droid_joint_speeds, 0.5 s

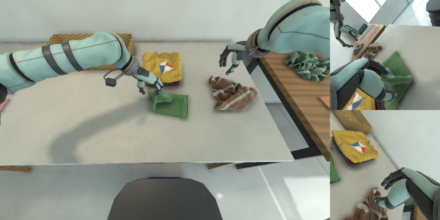R joints 98 83 -73 118 94 -74 75, 552 -219 173, 0 0 -100, 98 20 0, 29, tips 13 19 104, 18 61 105, 3 60 105. L joints 88 57 -68 103 123 -65 -13, 505 57 93, 1 1 -100, -1 100 1, 43, tips 12 -12 104, 18 -67 105, 4 -68 105. Torso joints 152. Base. Head 0 45. Camera 201 0 466, 51 0 -86, 0 -100 0

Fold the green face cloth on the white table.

[0.00, 0.00, 0.00, 0.00, 0.00, 0.00, 0.00, 0.63, 0.000, 0.000, 0.000, 0.000, 0.000, 0.000, 0.000, 0.000, 0.000, -0.18, 0.29, 0.07, 0.15, 0.10, 0.00, -0.22, 0.46, 0.000, 0.000, 0.000, -0.002, -0.003, -0.001, 0.000, 0.000, 0.000, 0.000, 0.000, 0.000, 0.000, 0.00, 0.00]
